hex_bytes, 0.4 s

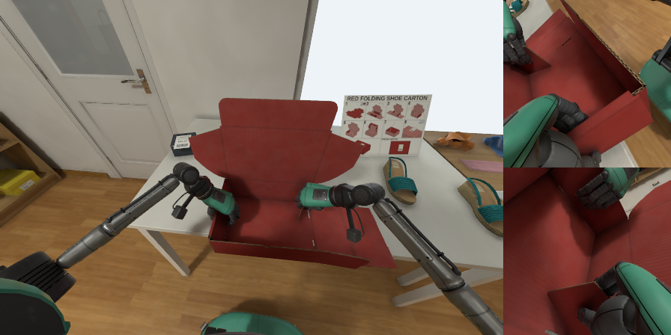R 185 513 342, 5 93 36, -96 -5 26, 0, tips 16 45 123, 19 58 126, 4 53 126, -13 49 121, -28 48 109. L -105 528 298, -16 99 2, -98 -16 9, 26, tips 15 -30 123, 21 -71 124, 4 -72 124, -12 -76 122, -27 -71 109. Base. Head 7 39. Camera 1357, -1 69 73, 100 1 0

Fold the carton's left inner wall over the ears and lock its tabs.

7E782C7977DE7E27F6FFF8008008008008008008008008008008008008008008007F48127EB800800800C2E7FE7F37FC7F780D7FE8008008008018118007FE80C8008027FD7FE800800
